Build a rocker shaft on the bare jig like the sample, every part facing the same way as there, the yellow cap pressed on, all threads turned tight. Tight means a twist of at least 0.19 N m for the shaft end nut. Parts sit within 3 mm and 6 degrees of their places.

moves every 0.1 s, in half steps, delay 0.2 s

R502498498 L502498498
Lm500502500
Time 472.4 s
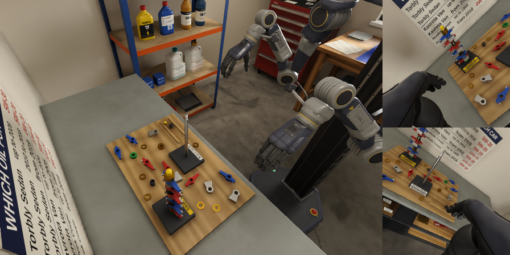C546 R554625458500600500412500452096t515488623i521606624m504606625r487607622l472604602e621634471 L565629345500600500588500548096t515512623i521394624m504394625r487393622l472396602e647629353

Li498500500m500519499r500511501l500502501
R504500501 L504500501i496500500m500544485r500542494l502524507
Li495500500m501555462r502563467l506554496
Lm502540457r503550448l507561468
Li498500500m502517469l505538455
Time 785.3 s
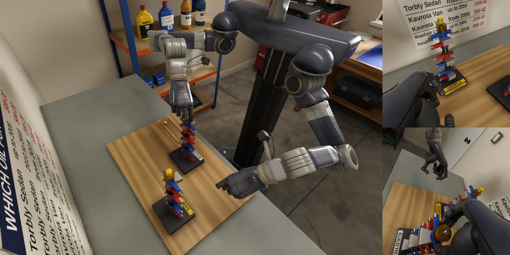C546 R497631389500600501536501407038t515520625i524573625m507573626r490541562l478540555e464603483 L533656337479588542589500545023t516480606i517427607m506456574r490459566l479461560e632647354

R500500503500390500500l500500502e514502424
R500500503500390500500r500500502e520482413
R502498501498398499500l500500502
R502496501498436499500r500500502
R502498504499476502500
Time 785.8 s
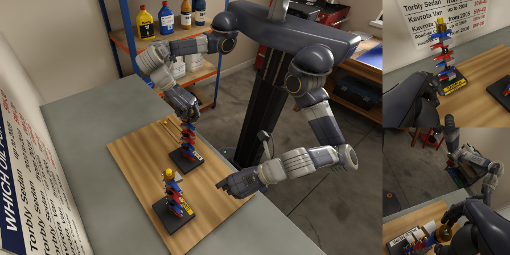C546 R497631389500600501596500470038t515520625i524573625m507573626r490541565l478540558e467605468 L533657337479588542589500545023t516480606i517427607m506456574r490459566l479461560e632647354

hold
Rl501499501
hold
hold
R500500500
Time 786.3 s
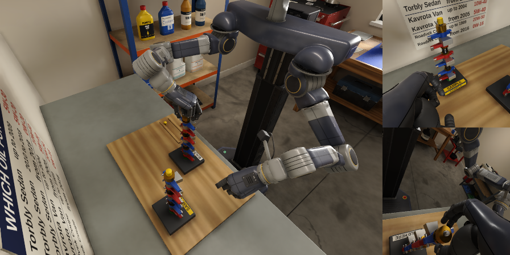C546 R497630390500600500599500490038t515520625i524573625m507573626r490541566l479539560e470604460 L533656337479588542589500545023t516480606i517427607m506456574r490459566l479461560e632647354

hold
R500498503
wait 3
Rt500507500i500495500m500494500
hold
Rt500507500i500494500m500494500
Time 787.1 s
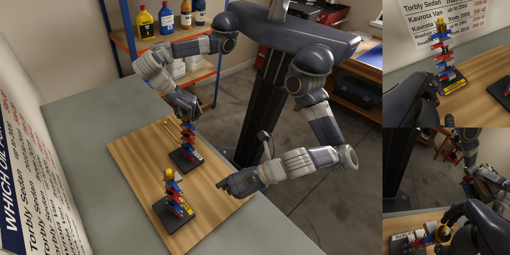C546 R497630389500600500599500489038t515520625i524573625m507573626r490541566l479539560e470604460 L533656337479588542589500545023t516480606i517427607m506456574r490459566l479461560e632647354

Rt500501500i500494500m500494500
Rt500501499i500494500m500499499
Rt500507498i499498499m500498498
Rt501512497i499498499m499496498r500500497l500501498
Rt501516496i499496498m499494498l501500497
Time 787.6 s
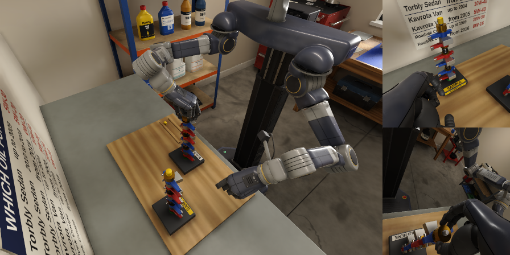C546 R497630389500600500599500489027t515524625i525566626m507567626r490541566l479539560e470604460 L533656337479588542589500545023t516480606i517427607m506456574r490459566l479461560e632647354

R500498503500524500500t501514497l501500497e492500521
R500500503500568500500i499494498r500500497l501500497
R500500503500598500500e473504590
R502498504500608500500r499500497l500500498
R502498504500606500500r499500497l500500498
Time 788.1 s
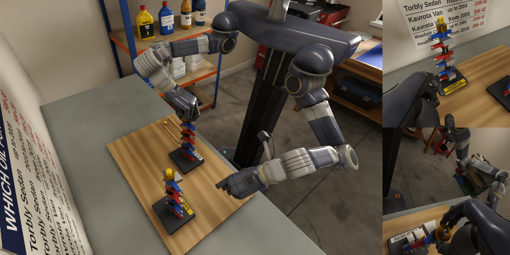C546 R497631389500600500590501457025t514527624i524567625m506566625r491541562l479539556e466605471 L533656337479588542589500545023t516480606i517427607m506456574r490459566l479461560e632647354

R502498501498602499500e491470566
R502498501497598500500t503512497r500501497l500501498
R502498501500594500500
R502498501500592500500
R502498501500594500500r500501498l500501499e508462466
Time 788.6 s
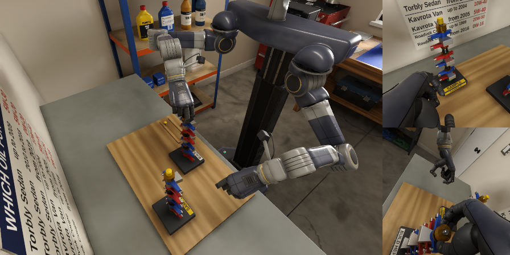C546 R497631389499600500526500403025t514527624i524567625m506566625r490540559l479540553e464598485 L533656337479588542589500545023t516480606i517427607m506456574r490459566l479461560e632647355

R502498501498598499500
R500498500498602499500
R500498500500604500500r500502499l500501499
R500498500500576500500
R500498500499534502500
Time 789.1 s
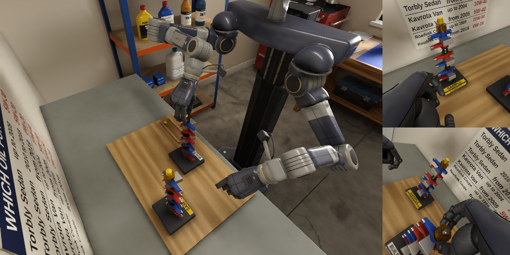C546 R497631389500600500433500426025t514527624i524567625m506566625r490542556l478541551e469583470 L533656337479588542589500545023t516480606i517427607m506456574r490459566l479461560e632647354

R499496502500510500500
hold
R499498502t504512497m500496499
R499498502502504501500t501505499i500498500m500498500
R499498502500508500500t499500500i500501500m500501500
